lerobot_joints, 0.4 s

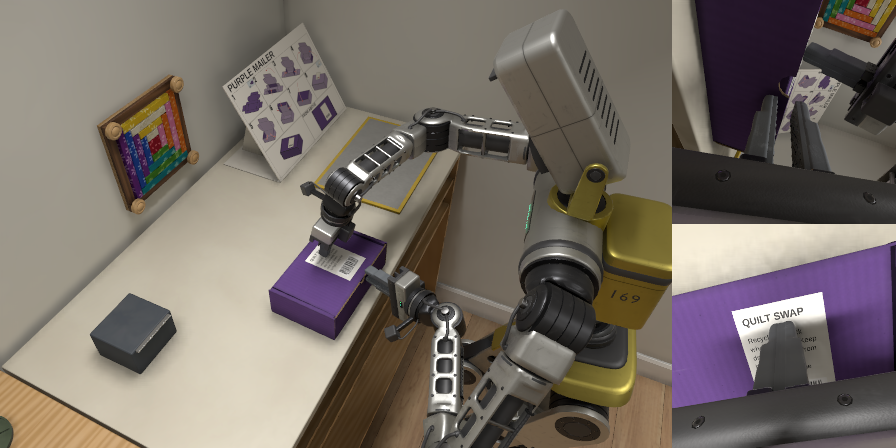R joints 84 10 -86 80 -109 89 79, 507 4 89, 22 -3 -97, -15 -99 0, 0. L joints 20 40 -73 131 -43 -54 -12, 388 28 75, 88 -44 -16, 17 -2 99, 14. Torso joints 361. Base. Camera 178 819 1010, 25 -68 -69, -94 -34 0
{"right_j1.pos": 83.6, "right_j2.pos": 9.8, "right_j3.pos": -85.6, "right_j4.pos": 80.3, "right_j5.pos": -109.4, "right_j6.pos": 89.4, "right_j7.pos": 78.7, "right_grip.pos": 0, "left_j1.pos": 20.5, "left_j2.pos": 40.5, "left_j3.pos": -72.8, "left_j4.pos": 131.4, "left_j5.pos": -42.6, "left_j6.pos": -54.1, "left_j7.pos": -11.8, "left_grip.pos": 13, "t1.pos": 361.3, "forward.pos": 0.0, "left.pos": 0.0, "turn_left.pos": 0.0}

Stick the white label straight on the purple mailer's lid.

{"right_j1.pos": 82.3, "right_j2.pos": 11.4, "right_j3.pos": -86.3, "right_j4.pos": 91.2, "right_j5.pos": -109.4, "right_j6.pos": 91.8, "right_j7.pos": 87.5, "right_grip.pos": 0, "left_j1.pos": 20.8, "left_j2.pos": 40.3, "left_j3.pos": -72.6, "left_j4.pos": 131.0, "left_j5.pos": -42.0, "left_j6.pos": -54.0, "left_j7.pos": -11.9, "left_grip.pos": 13, "t1.pos": 360.7, "forward.pos": 0.0, "left.pos": 0.1, "turn_left.pos": 0.0}
